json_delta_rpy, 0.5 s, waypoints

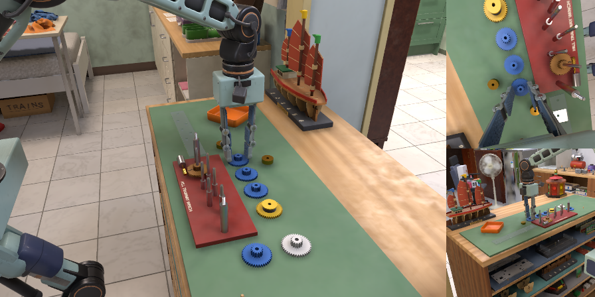R 585 -5 40, 0 -1 -100, -100 0 0, 34. Base. Camera 378 -682 465, 21 83 -51, 97 -26 -2

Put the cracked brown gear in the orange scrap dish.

{"arm": {"position": {"x": -21.7, "y": -7.8, "z": 69.7}, "rotation": {"roll": 0.1, "pitch": 0.0, "yaw": 0.0}}, "base": {"forward": -0.2, "left": 0.0, "turn_left": 0.0}}
